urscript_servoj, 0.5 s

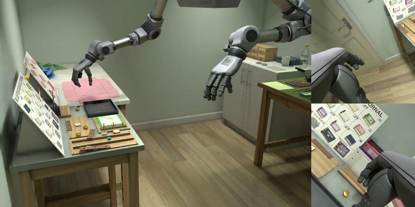R joints -11 35 90 32 -39 5, 425 -492 146, 4 0 -100, 100 -5 4, 49, tips 15 -2 125, 22 62 125, 5 62 125, -11 40 66, -27 38 60. L joints -56 26 143 -1 -51 26, 217 314 266, 0 0 -100, -100 0 0, 96, tips 15 12 123, 26 -105 124, 5 -106 125, -16 -106 122, -40 -102 103. Torso joints 784. Base. Camera 1008 1030 595, -54 -77 -33, -82 58 0
servoj([-0.2004, 0.6145, 1.5724, 0.5617, -0.6868, 0.0846]) # right
rq_move(125) # right
set_thumb([0.015, -0.002, 0.125]) # right
set_index([0.022, 0.062, 0.125]) # right
set_middle([0.005, 0.062, 0.125]) # right
set_ring([-0.011, 0.040, 0.066]) # right
set_little([-0.027, 0.038, 0.060]) # right
servoj([-0.9690, 0.4455, 2.4983, -0.0251, -0.8874, 0.4607]) # left
rq_move(0) # left
set_thumb([0.015, 0.012, 0.123]) # left
set_index([0.026, -0.105, 0.124]) # left
set_middle([0.005, -0.106, 0.125]) # left
set_ring([-0.016, -0.106, 0.122]) # left
set_little([-0.040, -0.102, 0.103]) # left
set_torso([0.784])
set_base([0.000, 0.000, 0.0000])

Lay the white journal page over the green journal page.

servoj([0.0190, 0.6063, 1.3831, 0.5354, -0.7412, 0.1168]) # right
rq_move(175) # right
set_thumb([0.015, 0.018, 0.125]) # right
set_ring([-0.011, 0.040, 0.067]) # right
set_little([-0.027, 0.038, 0.059]) # right
servoj([-0.9695, 0.4476, 2.4983, -0.0250, -0.8877, 0.4628]) # left
